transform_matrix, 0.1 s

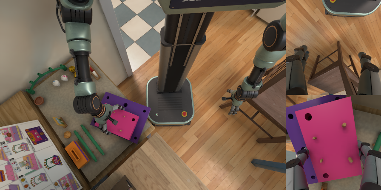R 276 -343 855, 11 18 -98, 84 -54 -1, 116, tips 0 -68 146, 12 64 147, -12 68 146. L 144 333 625, -3 12 -99, -100 1 4, 126, tips 0 75 145, 12 -74 147, -12 -74 147. Base. Camera 386 -156 1592, -30 -6 -95, 1 100 -7
right matrix: 0.533 0.839 0.108 0.276 0.820 -0.544 0.178 -0.343 0.208 -0.006 -0.978 0.855; gripper: 0.116; thumb: 0.000 -0.068 0.146; index: 0.012 0.064 0.147; middle: -0.012 0.068 0.146
left matrix: -0.014 -0.999 -0.035 0.144 -0.992 0.009 0.124 0.333 -0.123 0.036 -0.992 0.625; gripper: 0.126; thumb: 0.000 0.075 0.145; index: 0.012 -0.074 0.147; middle: -0.012 -0.074 0.147
base: 0.000 0.000 0.000

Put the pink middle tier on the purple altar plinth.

right matrix: 0.704 0.695 0.146 0.271 0.679 -0.719 0.149 -0.355 0.209 -0.006 -0.978 0.856; gripper: 0.101; thumb: 0.000 -0.039 0.149; index: 0.012 0.049 0.150; middle: -0.012 0.043 0.151
left matrix: -0.014 -0.999 -0.034 0.143 -0.992 0.009 0.123 0.333 -0.123 0.035 -0.992 0.625
